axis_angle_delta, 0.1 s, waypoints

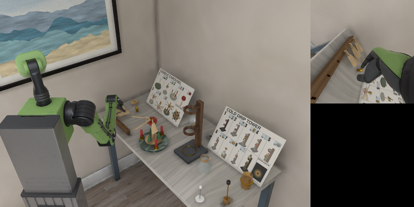R 646 -233 881, 28 -49 -82, 86 52 -1, 13, tips 15 27 125, 15 67 126, 6 43 74, -10 41 65. Base. Camera -1039 -594 2052, 83 6 -55, 5 -100 -4

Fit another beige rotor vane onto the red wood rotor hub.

position: 1.4 4.7 -2.9; rotation: 0.19 0.06 0.98 5.3; gripper: 1.3; thumb: 0.1 -0.1 0.0; index: 0.0 0.0 0.0; middle: 0.0 0.0 -0.1; ring: 0.0 0.0 -0.1
base: 0.0 0.0 0.0
